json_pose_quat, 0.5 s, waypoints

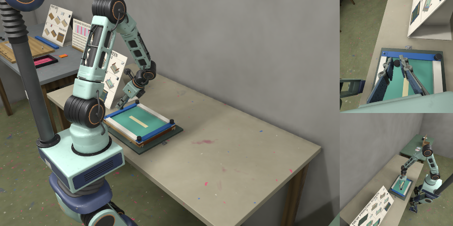R 339 269 108, -21 60 -77, 94 34 1, 19. Base. Camera -372 -919 879, 56 65 -52, 74 -67 -4
{"arm": {"position": [0.339, 0.269, 0.108], "rotation": [0.277, -0.540, -0.770, -0.198], "gripper": 0.019}, "base": [0.000, 0.000, 0.000]}

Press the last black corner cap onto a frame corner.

{"arm": {"position": [0.277, 0.312, 0.100], "rotation": [0.294, -0.473, -0.812, -0.171], "gripper": 0.000}}
